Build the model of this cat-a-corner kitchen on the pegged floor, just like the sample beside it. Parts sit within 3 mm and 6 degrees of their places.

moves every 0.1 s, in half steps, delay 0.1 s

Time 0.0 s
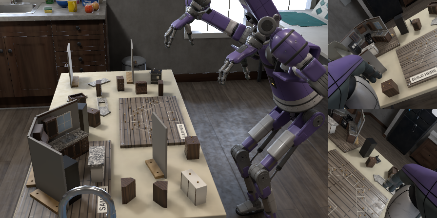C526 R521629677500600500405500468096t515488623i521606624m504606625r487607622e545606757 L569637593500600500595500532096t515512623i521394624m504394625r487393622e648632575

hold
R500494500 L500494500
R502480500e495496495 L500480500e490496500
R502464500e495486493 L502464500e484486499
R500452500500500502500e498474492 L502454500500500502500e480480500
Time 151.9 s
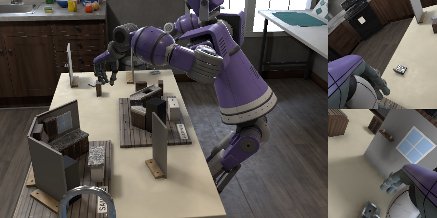C526 R491693786498600499409498458086t515496624i523597626m507597625r490540566e577620776 L450636581501600501585500447016t515468624i524438626m507438625r490460566e533603531

R502520502 L500500500
R502534502t500505500m500495500
R500540500t500505500i500496500m500495500e482508501
R500536500t500505500i500496500m500495500
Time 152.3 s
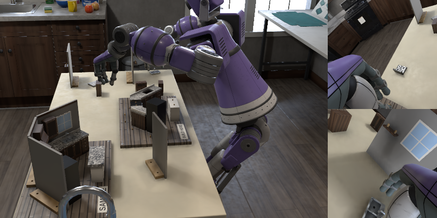C526 R491698786498600499410498457076t515501624i523592625m506592625r490540566e576621776 L450636581501600500585500447016t515468624i524438626m507438625r490460566e533603531

R500526500t500505500i500496500m500495500
R500514500t500504500i500496500m500495500
Rt500504500i500495500m500495500
Rt500504500i500495500m500495500
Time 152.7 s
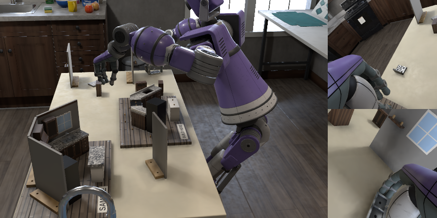C526 R491703786498600499410498457064t515507624i523587625m506585625r490540566e574623776 L450636581501600501585500447016t515468624i524438626m507438625r490460566e533603531

Rt500504500i500495500m500495500
Rt500504500i500495500m500495500
Rt500499500i500495500m500500499
Rt500502500i500499500m500499500
Rt500507500i500499500m500497500r500500499
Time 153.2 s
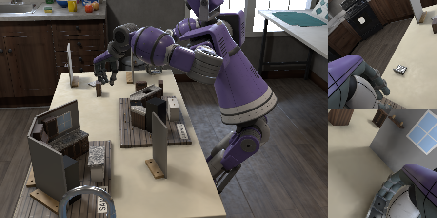C526 R491703786498600499410498457058t515509624i523581626m506581625r490540566e574623776 L450636581501600501585500447016t515468624i524438626m507438625r490460566e533603531

Rt501513499i500497499m500495499r500500497
Rt501513499i500496500m500494499
Rt501513499i500494500m500493499r500500497
Rt500512499r500500497
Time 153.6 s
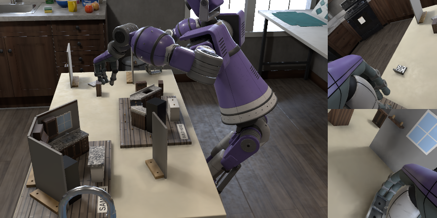C526 R491703786498600499410498457056t515511624i524582625m506581625r490541563e574623776 L450636581501600501585500447016t515468624i524438626m507438625r490460566e533603531

Ri499493499
R500494500r500500497
R500486500
R500474500r500501497
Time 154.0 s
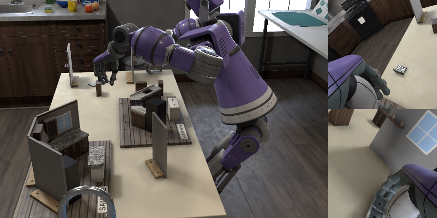C526 R491703786498600499410498457056t515510624i523581625m507581626r490541560e574622776 L450636582501600501585500447016t515468624i524438626m507438625r490460566e533603531

R500468500
R500472500
R500480500r500501498
hold
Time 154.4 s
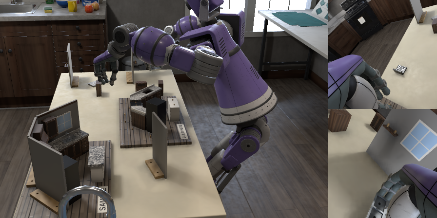C526 R491697786498600499410498457056t515510624i523581625m507581626r490542557e576621776 L450636581501600501585500447016t515468624i524438626m507438625r490460566e533603531

R500498500
hold
hold
Ri500495500r500499501
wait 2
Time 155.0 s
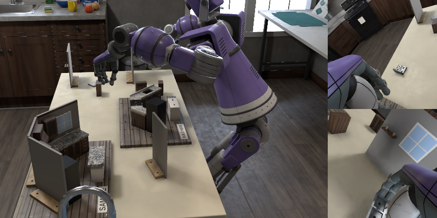C526 R491695786498600499410498457056t515510624i523581625m507581626r490542556e576620776 L450636581501600501585500447016t515468624i524438626m507438625r490460566e533603531

Rr500499500
hold
Rr500499500
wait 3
R499484496
R500468490
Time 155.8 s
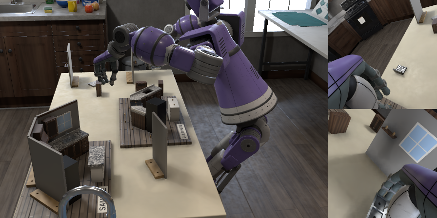C526 R491696786498600499410498457056t515510624i524581625m507581626r490540557e576620776 L450636581501600501585500447016t515468624i524438626m507438625r490460566e533603531

R499452464500496500500
R497442433500494500500
R495448407500490500500
R493456389500486500500e508482500
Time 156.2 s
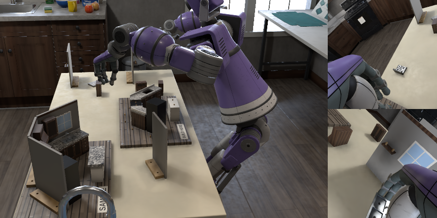C526 R491686778498600499411498455056t515510624i524581625m507581626r490540557e581618776 L450636582501600500585500447016t515468624i524438626m507438625r490460566e533603531

R494468381500486500500
R493474377500486500500
R495480377500486500500
R494478375500484500500
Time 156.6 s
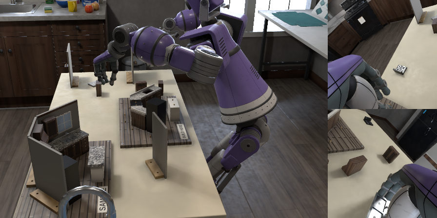C526 R489678752498600500416498446056t515510624i524581625m507581626r490540557e580615776 L450636581501600500585500447016t515468624i524438626m507438625r490460566e533603531

R495480377498484500500
R492480375498486500500e436476498
R493482377500486500500
R493480379500486500500
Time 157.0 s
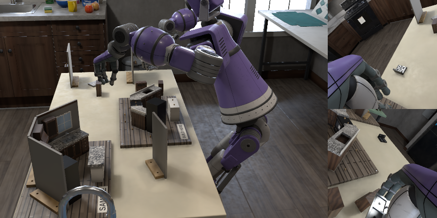C526 R487674725498600500423498436056t515510624i524581625m507581626r490540557e570612776 L450636582501600500585500447016t515468624i524438626m507438625r490460566e533603531

R495482379498486500500
R495484377498486500500
R495486377498486500500e395480461
R493492377500486500500e391478450
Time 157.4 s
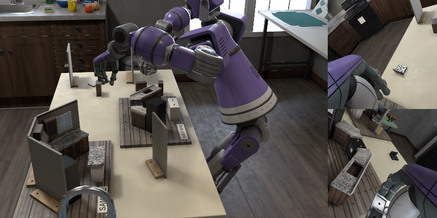C526 R486670698498600500431498428056t515510624i524581625m507581626r490540557e549608772 L450636582501600500585500447016t515468624i524438626m507438625r490460566e533603531

R494506385500488502500e395494443 Le500506498
R495520397498490502500e407514440
R497534433498494500500e439526459
R500538465
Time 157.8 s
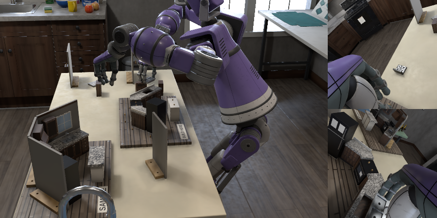C526 R484671672497600500438498422056t515510624i524581625m507581626r490540557e526606760 L450636581501600500585500447016t515468624i524438626m507438625r490460566e532604531

R500534488
R500526498
R500512500
R500504500
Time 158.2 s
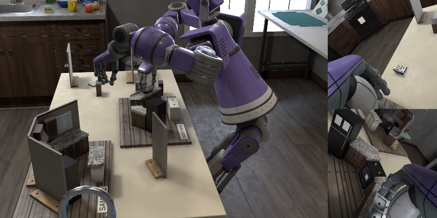C526 R484678668497600500438498421056t515510624i524581625m507581626r490540557e521612757 L450636582501600500585500447016t515468624i524438626m507438625r490460566e533604531

hold
hold
R498502502
R499504506
R499506506
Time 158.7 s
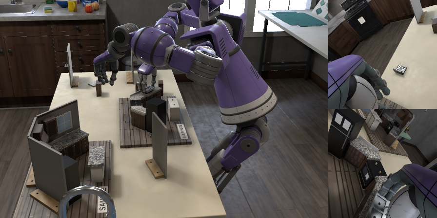C526 R484679668497600500438498421056t515510624i524581625m507581626r490540557e522612757 L450636581501600501585500447016t515468624i524438626m507438625r490460566e533604531

R499506504
R500508502
R500508500
R500506500
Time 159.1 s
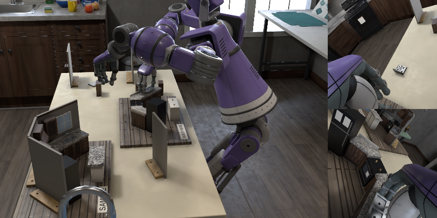C526 R484680669497600500438498421056t515510624i524581625m507581626r490540557e522613757 L450636581501600501585500447016t515468624i524438626m507438625r490460566e533604531

R500504500
R500500500
Rr500499501
hold
Rr500499501
Rr500499501
hold
Rt500508500i500497500m500496500 Lt500504500i500496500m500496500
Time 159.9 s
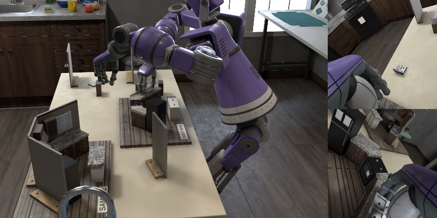C526 R484681669497600500438498421056t515510624i524581625m507581626r490539558e522614757 L450636581501600501585500447016t515468624i524438626m507438625r490460566e533604531

Rt500502500i500499500m500499500 Lt500506500i500494500m500494500
Rt500499500i500501500m500501500r500501499
Rt500499500i500502500m500501500
Rt500498500i500502500m500502500
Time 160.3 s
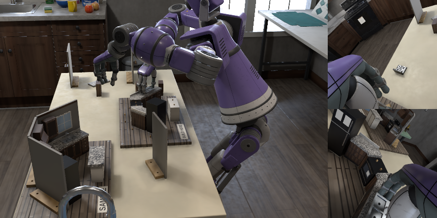C526 R484681669497600500438498421058t515509624i524582625m507582626r490539558e522614757 L450636581501600501585500447025t515473624i524433626m507433625r490460566e533604531

Rt500498500i500503500m500503500
Rt500493500i500507500m500508500r500500502
Rt500493500i500507500r500500505
Rt500495500m500505499r500500507
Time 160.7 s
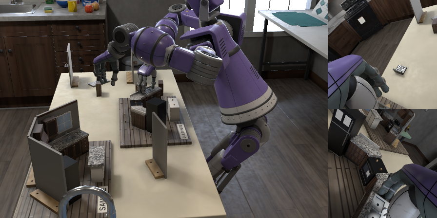C526 R484681669497600500438498421064t515506624i524586626m507586626r490540558e522614757 L450636581501600501585500447027t515474624i524432626m507432625r490460566e533604531

Rt500499500
Rt500501500r500501504
hold
L496500503
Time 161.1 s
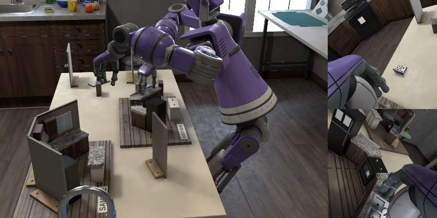C526 R484681669497600500438498421074t515502624i524591626m507591625r490540565e522614757 L450636581501600501585500447027t515474624i524432626m507432625r490460566e533604531

L488500510500496500500
R500498500 L477506517500490500500
R500490500 L464522525500478500500
R500482500 L459534530500466500500
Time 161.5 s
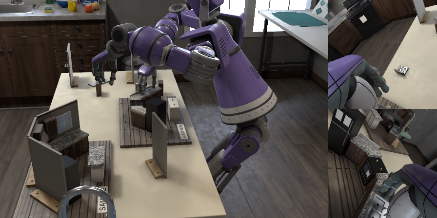C526 R484680669497600500438498421073t515503624i524591626m507591625r490540566e522614757 L448636583501600501587500450027t515474624i524432626m507432625r490460566e529604532

R500476500 L461538532500460500500
R501472504 L465538529500456500500
R505464517 L464538527498454500500
R509458539500504498500 L461540530498450500500
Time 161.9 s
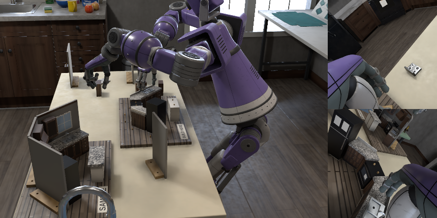C526 R484675669497600500438498421073t515503624i524591626m507591625r490540566e523610758 L439644590501600501597499477027t515474624i524432626m507432625r490460566e518606533

R512456571500514498500 L457544533500444502500
R509456600500524498500e598474557 L452550538500438502500
R504460615500530498500e607480551 L451554540498434500500
R501464620502532498500 L449558540498432500500e397576581
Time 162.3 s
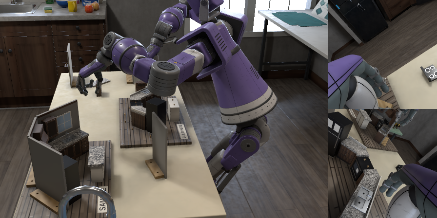C526 R486666684497600500431498428073t515503624i524591626m507591625r490540566e538604767 L430654597500600501598499518027t515474624i524432626m507432625r490460566e498618541

R503466620502532498500 L448558538498432500500e409564589
R510466618502532500500 L448558538498432500500e419558597
R522466616502532500500 L449558540500432498500e430552603
R537466617500532498500 L447560543500430498500e437526606
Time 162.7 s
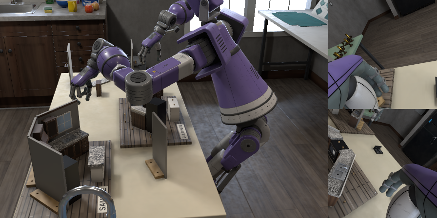C526 R487658710498600500415499447073t515503624i524591626m507591625r490540566e563605775 L419666606500600501576499565027t515474624i524432626m507432625r490460566e478633559

R550466613500532498500 L449562540498432498500e442498603
R560466603502532498500 L452554536498436500500e451488597
R575464596502534498500 L455550533498440502500e460498601
R582462588500536498500 L459548530498448502500e472508601
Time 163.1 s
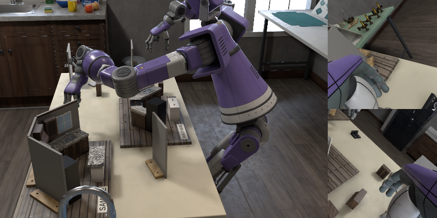C526 R498650734499600500405499469073t515503624i524591626m507591625r490540566e588611775 L408679615501600501535499594027t515474624i524432626m507432625r490460566e466635582

R581462584500538498500 L462548528500460500500e482508599
R578460587502538498500 L468548524500474500500
R567460597502538498500 L479542516500486502500
R556464601500536498500 L491530506
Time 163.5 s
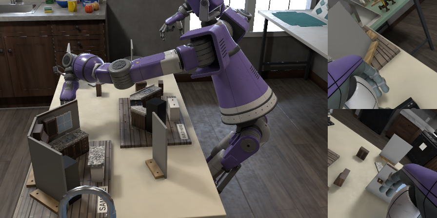C526 R516642754499600500400499497073t515503624i524591626m507591625r490540566e608623768 L399690621501600500503500600027t515474624i524432626m507432625r490460566e462637604

R545470599499528496500 L496516501
R535480587502520498500
R522492561
R513500536
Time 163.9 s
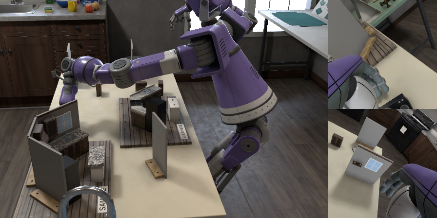C526 R527635774500600499402500518073t515503624i524591626m507591625r490540566e614626764 L398694622500600501501499600027t515474624i524432626m507432625r490460566e462638608

R505500513
R499500504
R498500500
hold
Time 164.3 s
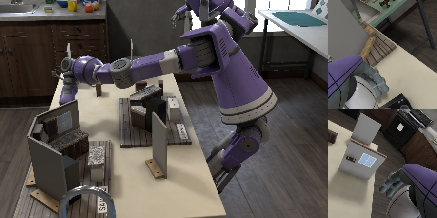C526 R529635779500600500402500520073t515503624i524591626m507591625r490540566e615626764 L398694622500600501501499600027t515474624i524432626m507432625r490460566e462638608

L500502500t500496500i500505500m500504500
L500508498t500495500i500506500m500505500
L500516500i500506500m500505500
L498524500t500496500i500506500m500505500
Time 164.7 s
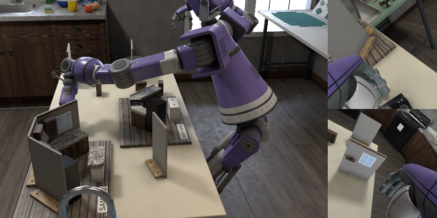C526 R529635779500600500402500520073t515503624i524591626m507591625r490540566e615626764 L398695622500600501501499600019t515471624i524437626m507436625r490460566e462638608

L498526500t500497500i500506500m500505500
L500522500t500497500i500507499m500505500
R500500500500502500500 L500514502t500496500i499507499m500505500
L500506500t500496500i499506500m500505500
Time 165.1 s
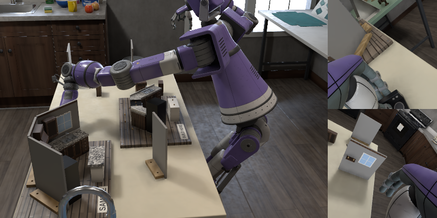C526 R529635779500600500402500520073t515503624i524591626m507591625r490540566e615626764 L398700622501600501502499600009t515467624i524444625m507441625r490460566e463640610

L500502500t500498500i499500500m500505500
Lt500501500m500505500
Lt500494498i499505498m500502498
Lt501485495i499509497m499505496r500500498
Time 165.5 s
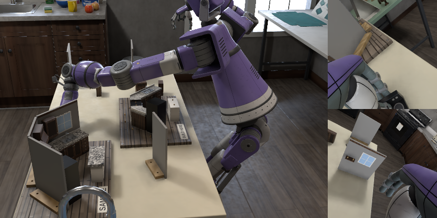C526 R529635779500600500402500520073t515503624i524591626m507591625r490540566e615626764 L398701622500600501501499600006t515467625i523445625m507446626r490460566e463641610

Lt502477492i498512496m499508495r500500497
hold
Lr500500497
Lt503479492i497511495r500500497
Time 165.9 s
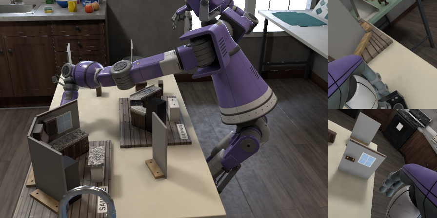C526 R529635779500600500402500520073t515503624i524591626m507591625r490540566e615626764 L398701622500600501501499600003t515464624i524447626m507446625r490460563e463641610

Lm499509495
L500498500r500500497
L500492500
L500484500r500499497
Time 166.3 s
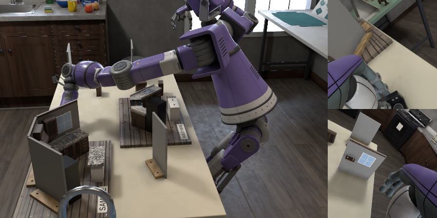C526 R529635779500600500402500520073t515503624i524591626m507591625r490540566e615626764 L398701622500600501502499600003t515464624i524448625m507446625r490460560e463641610

L500474500498498500500
L500468500
L500472500500500500500m499509496r500499499
L500482500
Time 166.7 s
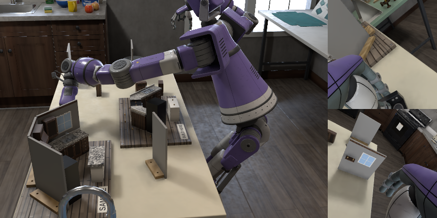C526 R529635779500600500402500520073t515503624i524591626m507591625r490540566e615626764 L398695622500600500501500600003t515464624i524448625m507446625r490459557e462639609

hold
L500498500t504479492i497512495r500499499
hold
hold
L503488506500502500500
